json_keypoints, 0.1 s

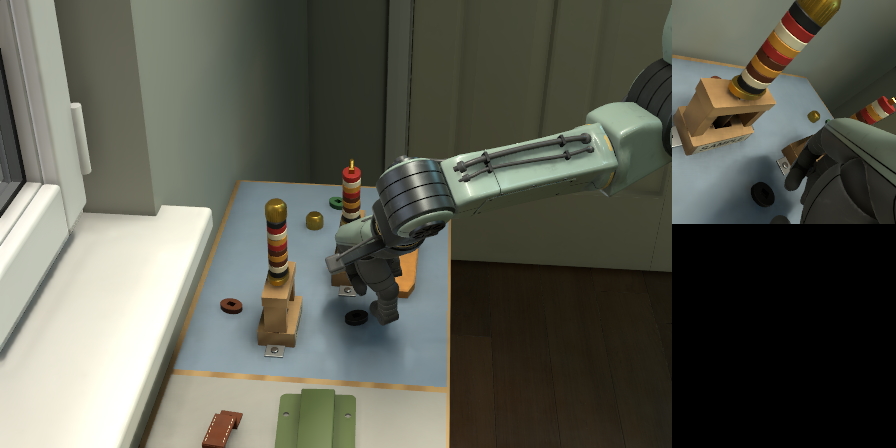R 435 217 34, -9 -9 -99, 75 -66 0, 17, tips 22 31 128, 23 81 131, 7 52 89, -13 48 80. Camera 33 1152 813, 37 -76 -54, -90 -43 0
{"arm": {"points": [445.5, 228.3, 153.0, 421.4, 229.1, 34.0, 449.0, 205.0, 33.9], "thumb": [22.4, 31.2, 128.4], "index": [23.0, 81.5, 130.7], "middle": [7.4, 52.2, 89.1], "ring": [-13.3, 48.2, 79.5]}}

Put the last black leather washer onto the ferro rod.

{"arm": {"points": [453.3, 227.3, 147.9, 429.2, 227.9, 28.9, 456.7, 204.0, 28.8], "thumb": [22.5, 31.1, 128.5], "middle": [7.4, 52.3, 88.5], "ring": [-13.3, 48.1, 79.1]}}
